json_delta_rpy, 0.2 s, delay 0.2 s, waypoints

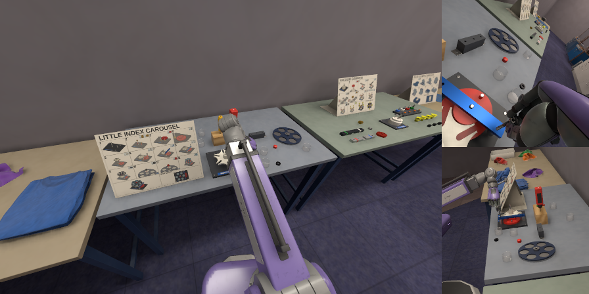R 565 3 115, -1 6 -100, 20 -98 -6, 3, tips 15 40 121, 24 61 122, 6 56 123, -8 30 70, -17 31 62. Base. Camera 39 165 644, 74 -6 -67, -8 -100 0

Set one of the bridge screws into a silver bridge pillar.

{"arm": {"position": {"x": -1.8, "y": 2.1, "z": -2.0}, "grip": 0.00, "thumb": {"thumb_x": 0.5, "thumb_y": 3.1, "thumb_z": -0.9}, "index": {"index_x": -0.2, "index_y": 0.1, "index_z": 0.0}, "middle": {"middle_x": -0.1, "middle_y": -3.7, "middle_z": -0.6}, "ring": {"ring_x": -0.4, "ring_y": 0.0, "ring_z": -0.7}, "little": {"little_x": 0.3, "little_y": 0.2, "little_z": 1.0}}, "base": {"forward": -0.2, "left": 0.0, "turn_left": 0.0}}
